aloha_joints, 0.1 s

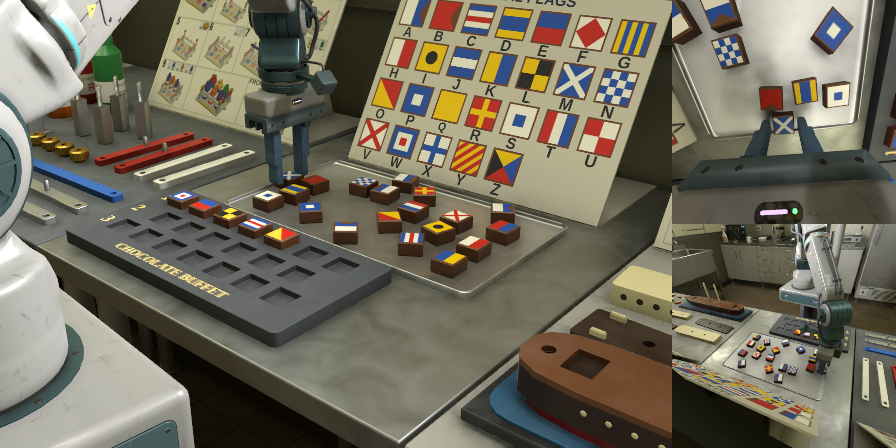R joints -20 56 17 74 -18 52 -53, 608 310 29, 1 0 -100, -100 -6 -1, 38. Torso joints 527. Camera -62 -542 423, 61 68 -41, 74 -67 -2
[-0.349, 0.982, 0.293, 1.291, -0.317, 0.910, -0.922, 0.34, 0.527]

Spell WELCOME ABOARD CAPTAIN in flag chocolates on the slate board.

[-0.350, 0.989, 0.291, 1.291, -0.318, 0.903, -0.921, 0.34, 0.527]
